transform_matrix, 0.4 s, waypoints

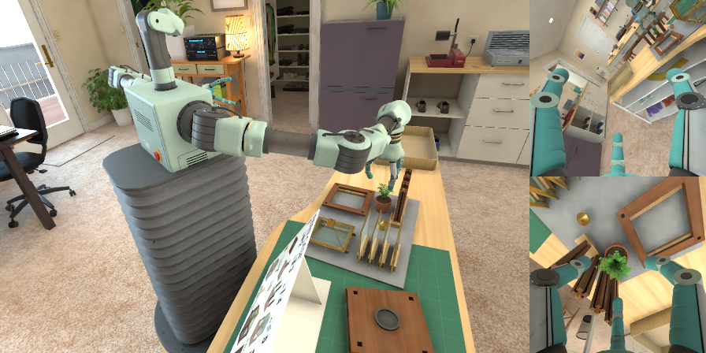R 569 -440 154, 4 0 -100, 62 79 2, 86, tips 0 -51 147, 44 25 147, -44 25 147. L 420 327 334, 57 -81 -13, -79 -50 -36, 142, tips 0 82 147, 71 -41 147, -71 -41 147. Base. Camera -286 -900 740, 50 69 -52, 78 -62 -7
right matrix: -0.786 0.617 0.041 0.569 0.617 0.787 -0.001 -0.440 -0.033 0.024 -0.999 0.154; gripper: 0.086; thumb: 0.000 -0.051 0.147; index: 0.044 0.025 0.147; middle: -0.044 0.025 0.147
left matrix: -0.223 -0.789 0.572 0.420 -0.307 -0.500 -0.810 0.327 0.925 -0.356 -0.130 0.334; gripper: 0.142; thumb: 0.000 0.082 0.147; index: 0.071 -0.041 0.147; middle: -0.071 -0.041 0.147
base: 0.000 0.000 0.000

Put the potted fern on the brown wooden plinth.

right matrix: -0.785 0.618 0.043 0.574 0.618 0.786 -0.001 -0.439 -0.034 0.026 -0.999 0.048
left matrix: -0.225 -0.789 0.572 0.420 -0.307 -0.500 -0.810 0.327 0.925 -0.358 -0.130 0.334
